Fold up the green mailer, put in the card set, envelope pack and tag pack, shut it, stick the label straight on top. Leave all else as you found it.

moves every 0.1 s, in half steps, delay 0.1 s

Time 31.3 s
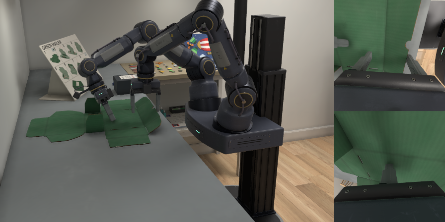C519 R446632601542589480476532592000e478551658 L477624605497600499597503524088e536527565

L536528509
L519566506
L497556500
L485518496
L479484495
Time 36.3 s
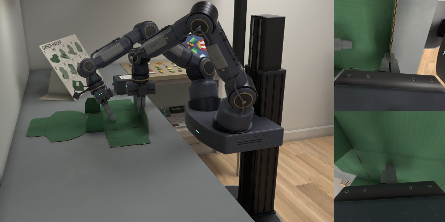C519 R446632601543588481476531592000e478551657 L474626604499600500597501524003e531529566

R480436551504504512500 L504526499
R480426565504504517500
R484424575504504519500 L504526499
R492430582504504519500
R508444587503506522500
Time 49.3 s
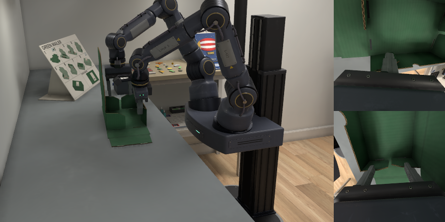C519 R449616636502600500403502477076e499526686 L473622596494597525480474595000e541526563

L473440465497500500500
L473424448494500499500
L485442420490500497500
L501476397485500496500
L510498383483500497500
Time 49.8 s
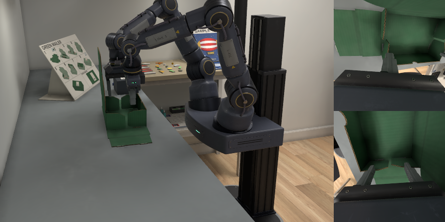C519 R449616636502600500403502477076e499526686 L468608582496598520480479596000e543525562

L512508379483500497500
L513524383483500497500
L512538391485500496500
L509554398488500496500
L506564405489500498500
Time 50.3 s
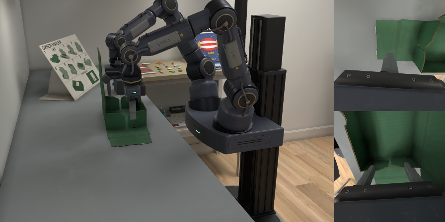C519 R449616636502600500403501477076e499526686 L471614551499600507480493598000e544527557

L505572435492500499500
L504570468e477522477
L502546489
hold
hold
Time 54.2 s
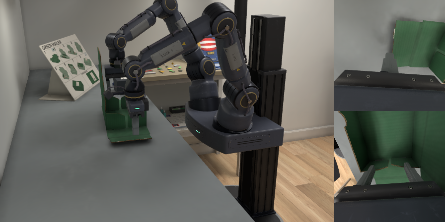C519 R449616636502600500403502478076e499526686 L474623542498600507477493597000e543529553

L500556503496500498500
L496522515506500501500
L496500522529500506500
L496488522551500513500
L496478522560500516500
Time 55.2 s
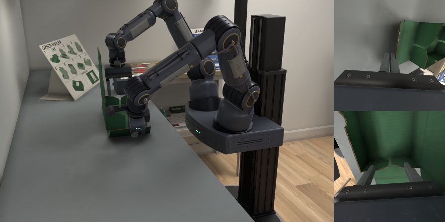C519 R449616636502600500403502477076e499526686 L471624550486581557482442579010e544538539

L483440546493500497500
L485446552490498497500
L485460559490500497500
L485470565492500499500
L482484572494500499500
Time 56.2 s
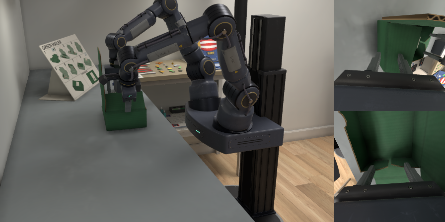C519 R449616636502600500403502478076e499526686 L462609580487585551481447583044e542531551

L485544523459492507500
L482542513454490515500
L479544505453490521497
L477552502456492524500
L479560495458496524500
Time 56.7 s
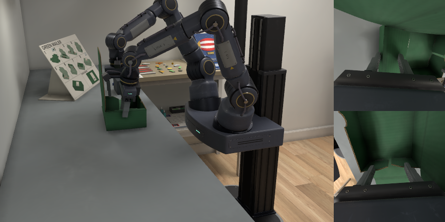C519 R449616636502600500403502478076e499526686 L458619585478596516477478595044e539527563

L485560489463498521504
L492538486478500513504
L498516487492500506504
L503502483497498500504
L503498483499498498504
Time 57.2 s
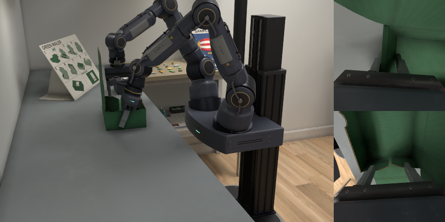C519 R449616636502600500403502478076e499526686 L455630583463593492477499597033e535525574

L502498486
L502498486497500500504
hold
L503500490497500500504
hold
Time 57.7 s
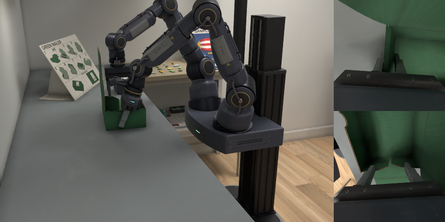C519 R449616636502600500403502478076e499526686 L455630582463593493477499597024e535525573

L503500493497500500504
hold
L502500496496498498504
hold
L500500500497500500504
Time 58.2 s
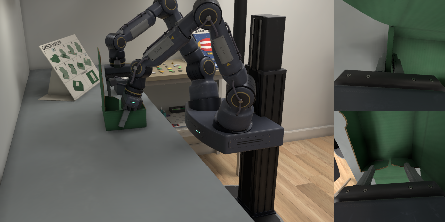C519 R449616636502600500403502478076e499526686 L455630581463593492477499597014e535525573

hold
L500500503500500500504
hold
L500500503500500500504
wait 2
L497502502498500511507
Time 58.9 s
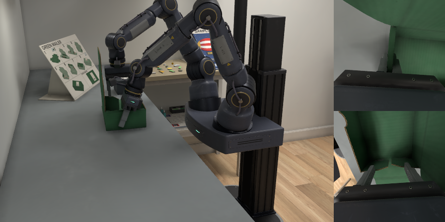C519 R449616636502600500403502478076e499526686 L455630580463593491477500597009e535525573

L494504499495500521500
L494512499493500525507
L496518501495500521500
L501524502
L504524502501500504507
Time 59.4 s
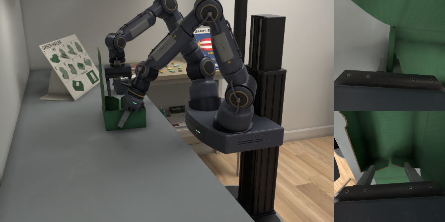C519 R449616636502600500403502478076e499526686 L454630580452587488477500597010e536523579

hold
hold
hold
R503510505 L500514500
R503492505 L499508498
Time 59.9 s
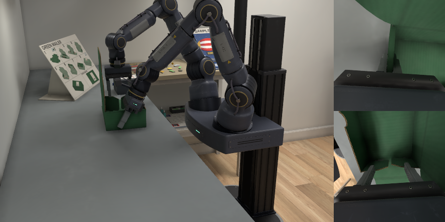C519 R449616636502600500403502478076e499526686 L454630580452587489477500597010e536523579

R502468503 L498502497
R502448503500504500494 L496496491
R502460513500524500500 L501494470
R498480526499546498500 L509496447498500504500
R498494531499556498500 L515498441
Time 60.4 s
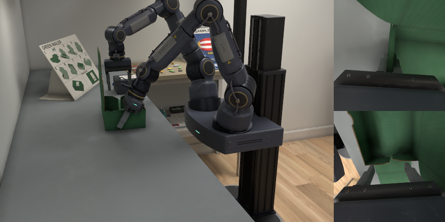C519 R449608638502600500401502484077e502525688 L454630577451586489477500597010e538523577

R496496532500558500500 L513500449
R496496532500558500494 L508504470
R496496532499558498500 L503506490
R496496532499558498494 L502508499
R498496531500556500500 L502510499
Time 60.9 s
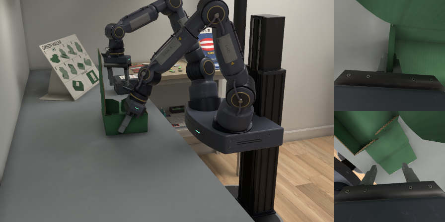C519 R447607646503600498407504537065e505523691 L456630567451586489477500597009e540523571

R496496532500558500494 L502512499
R496496532500558500500 L500514497
R494498533500558497494
R495502535499558498500 L500514497
R493510539500558500494
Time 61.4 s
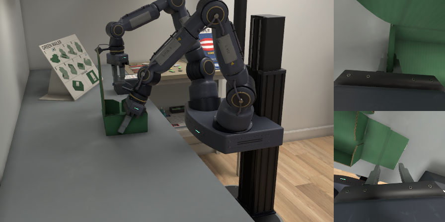C519 R446606655503600496440505580047e508521694 L456630567452587489477500597010e540524570

R494522543503556500500
R491548546504540502494
R491574546506520501500
R494594533503508500494
R499596516
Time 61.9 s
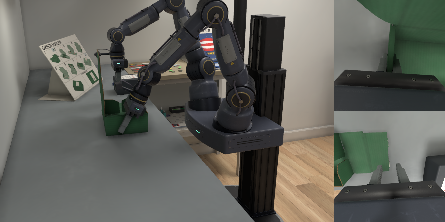C519 R444616666501600497476503597035e507522695 L456630568452587489477500597009e540524570

R501560504501500502494
R502520499
R502500499500500500494
hold
R500498500500500500494
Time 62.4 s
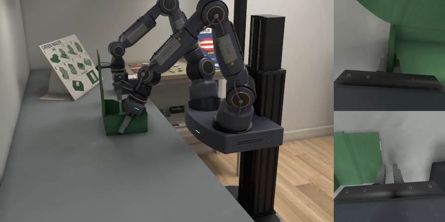C519 R443630668500600498477502597017e502525692 L456630568452587489477500597009e540524570

hold
R503498500500500500497
hold
R502500499500500500497
R499512496
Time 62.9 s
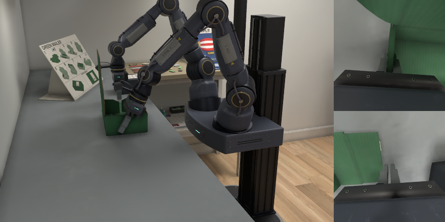C519 R443630668501600498477502597006e502524692 L456630568451587489477500597009e540524570

R497524492
R500522490
R502510489
R504502485
R505502482
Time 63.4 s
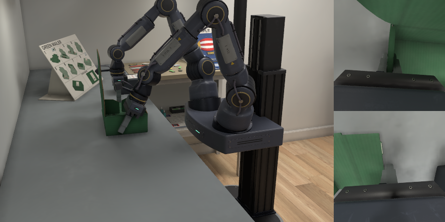C519 R443633667501600498477502597000e499526691 L456630568451587489477500597009e540524570

R504498488
R505492489
R505488489
R505482489
R504472485494500499500
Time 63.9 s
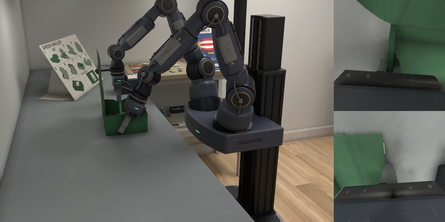C519 R443632665500600499477501597000e500525690 L456630568452587488477500597009e540524570

R507460478492500499500
R509456471489500498500
R509458464486498498500
R511466460489498498500
R510476466
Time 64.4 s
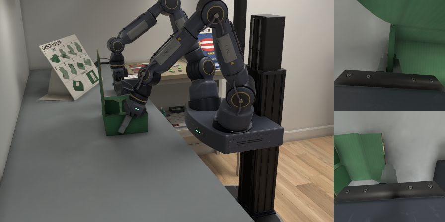C519 R444623662502600493478507597000e504524693 L456630567452587488477500597010e540524571

R502498503
R492524545503500500500
R490554551507500503500e481510491
R495570531507500503500
R501554502
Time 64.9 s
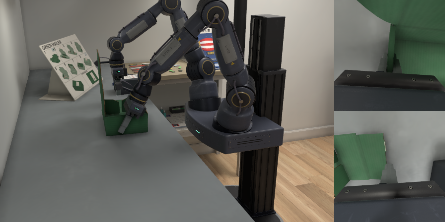C519 R443628667501600495477505597000e501525692 L456630567452587488477500597009e540524570

R505522487494500499500
R508498480471500494500
R506486481449500487500
R505478482441500485500
R505472477440500488508
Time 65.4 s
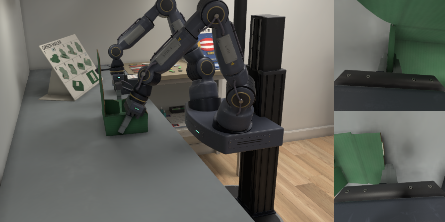C519 R444632664506597477478524595000e499527697 L456630567451587488477500597010e540524570

R505462469449500490500
R506450459461500490533
R506440457
R506436457498500501528
R508442453507500503500
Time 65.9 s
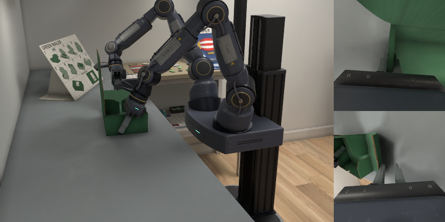C519 R444621656514580441482560578029e498529706 L456630567452587488477500597010e540524570

R512448448508500501500
R515458441510500503500
R515468435510500503500
R518482428
R517496427503500500500
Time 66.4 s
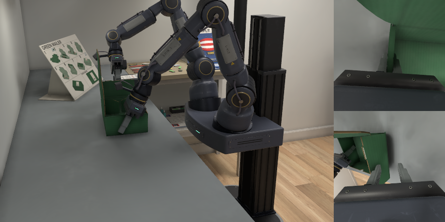C519 R447608642512584447480554582043e504525702 L456630567452587488477500597010e540524570

R514512429
R509522433503502500500
R507534444515502507500
R504542460528504515500
R498542472533508526500
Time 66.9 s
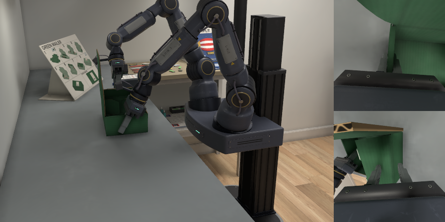C519 R450612624510587452480549585043e501525693 L456630567452587488477500597010e540524570

R490540483534510535500
R486542490533510540500
R483552493530508542500
R479560498526504540500
R479558505523502535494
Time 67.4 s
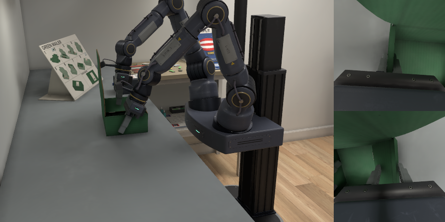C519 R447624620476596483477512597043e508523672 L456630567452587488476500597010e540524571

R484538512516500523500
R493512515506500508494
R495500518
R497498520500502500494
R498496514
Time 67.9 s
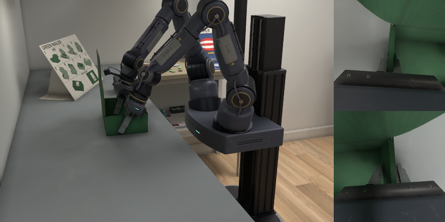C519 R444630622464593491477500597037e510524666 L456630567452587489477500597010e540524570

R496498512501500502494
hold
R498500511503502500494
hold
R497500507503500500494
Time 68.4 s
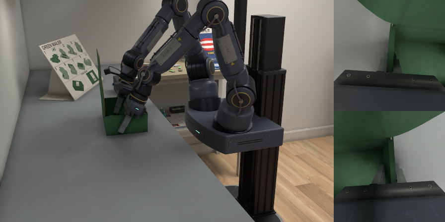C519 R444630623464593490477501597024e510523667 L456630568451587489477500597010e540524571

hold
R500498503503500500494
hold
R501500502503500500494
hold
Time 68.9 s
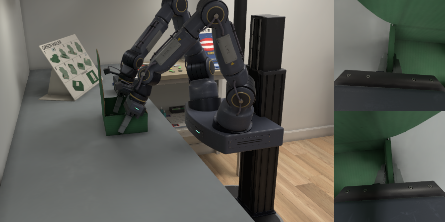C519 R444630623464593491477501597017e510523667 L456630568452587489477500597010e540524571

R502500499501500502495
hold
R502500496500500500497
hold
R502500496
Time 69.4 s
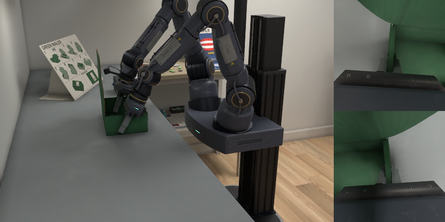C519 R444630624463593491477500597009e510523667 L456630568452587489477500597010e540524571

R502500496500500500500
R502500496500500500497
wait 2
R499502496496500512500
R498504497493500522500
R498510497493500522507
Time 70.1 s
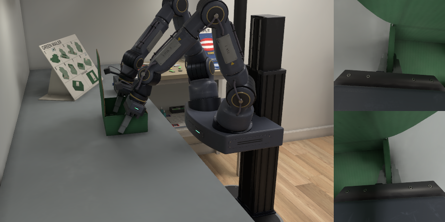C519 R443630624459591491477500597009e513523665 L456630568452587489477500597010e540524571

R499518496494500519500
R500524497496500512500
R503526498
hold
R504522499498500504507
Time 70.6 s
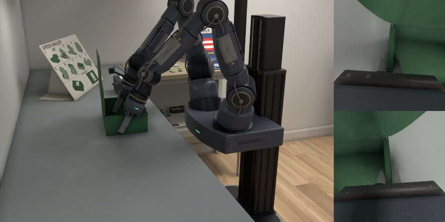C519 R443630624451587489477500597010e516523661 L456630568452587489477500597009e539524571

hold
hold
hold
hold
R502514499501500504513 L499506496498500504513
R500506500 L499502496
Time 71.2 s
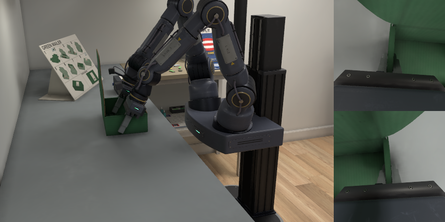C519 R443630624452587488477500597016e515523661 L456630568452587489477500597009e540524570

R497500500 L499498496
R496496501 L497494495
L498494497
R501494502 L500492500
R511472502499500496500 L511462505501500494500
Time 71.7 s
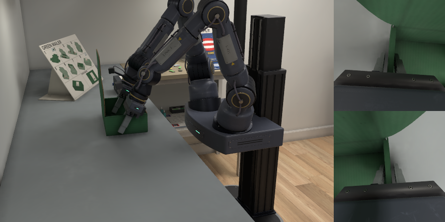C519 R442630624451586489477500597022e516523661 L456630567451586488476500597022e540524571

R521444505501500487500 L523428505503500483497
R529418506503500480500 L533406506505502477500
R535406507507500478500 L537410496506502474500
R528400505505500482500 L534448459505504477500
R518404502504500488500 L531492419505508479497
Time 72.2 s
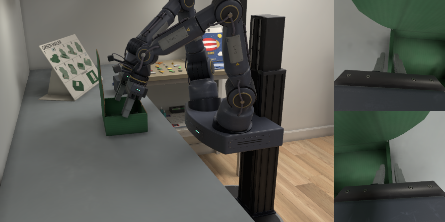C519 R448614625461592491477500597022e518519676 L462612567464593491477501597019e552521565

R510440500 L528518397505508482500
R504478502 L527524393503508483497
L527524396501508484500
R501500502 L527524393501508484497
L525524397500508486500
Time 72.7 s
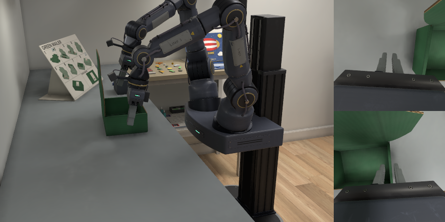C519 R450601625467594492477500597022e521518682 L469615542480598497485500599013e551524558

L525524397500508486497
L527524396501508484500
L527522393501508484497
L527522396502508486500
L525520404501506487500
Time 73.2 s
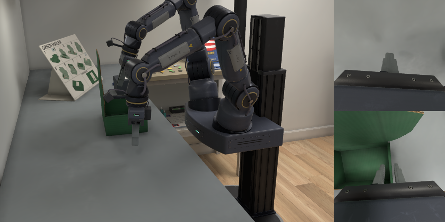C519 R450601625466594493477500597022e521518682 L476621513494600499492500600000e544532548

L517514437499504491500
hold
hold
hold
L501498502500500500500
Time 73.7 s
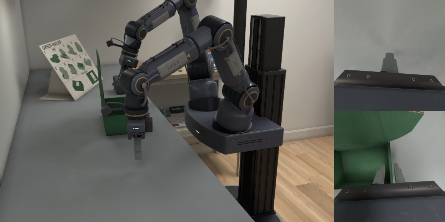C519 R450601625466594493477500597022e521518682 L479624500500600500495500600000e539538543

hold
hold
R501500504
hold
hold
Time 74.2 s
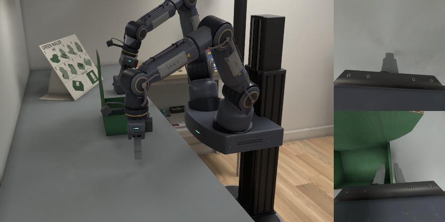C519 R450601625467594493477500597022e521518682 L479624500500600500495500600000e539538543

hold
R501498502
R501492502e502494496 L501492502e502496496
R501482502e502482496 L501482502e502486496
R502470503e500470497 L501470502e500472497
R502462503e499462498 L500460503e499462498
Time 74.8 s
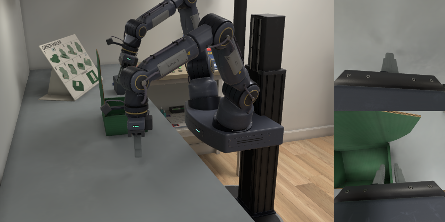C519 R450597625467594493477500597022e521514682 L479621500500600500496500600000e540535542

R501452502e500458500 L500452503e500458500
R501444502e501458502 L501442502e501456502
R503448500e501458502 L502446503e501456502
R501456502e500458500 L502454503e498458501
R501458502e499458498 L501458502e497460500
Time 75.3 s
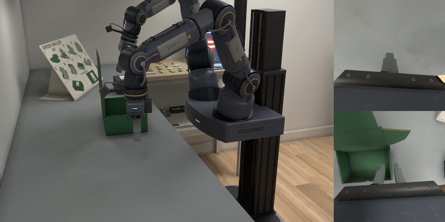C519 R450585625466594492477500597022e521503683 L479608500500600500495500600000e540523542

R501458502e499458498 L501460502e497460500
R502460503e499460498 L501460502e499460498
R502458503e499458498 L501456502e499460498
R501454502e499456498 L501452502e499458498
R501456502e499458498 L502454503e498458501
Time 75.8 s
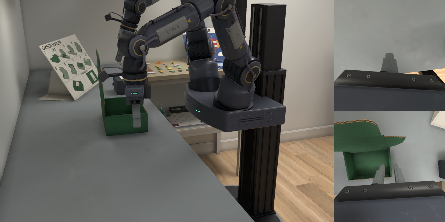C519 R450573625467594493477500597022e521491683 L479597500500600500496500600000e540512542

R501460502e499458498 L501458502e497460500
R502460503e499460498 L501458502e497460500
R501458502e499458498 L501460502e499460498
R501454502e499456498 L502456503e499458498
R501456502e499456498 L502456503e497458500
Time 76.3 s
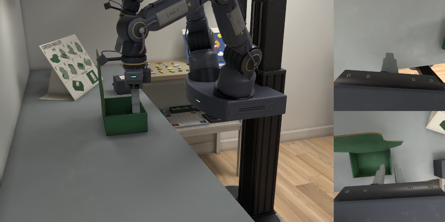C519 R450563625467594493477500597022e521483683 L479587500500600500496500600000e540503542

R502458503e499458498 L501456502e497458500
R501464504e498458497 L500462503e496460498
R501472504e497460495 L500470503e496464498
R502484503e497478495 L502484503e496480498
R501494502e499494498
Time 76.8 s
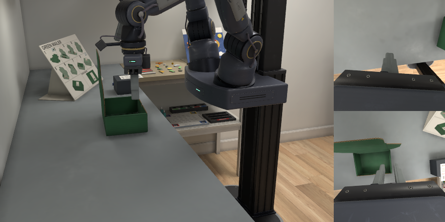C519 R450554625466594493477500597022e521470682 L479578500500600500496500600000e539491542

Re500502500
hold
hold
hold
B500498501
B500490504
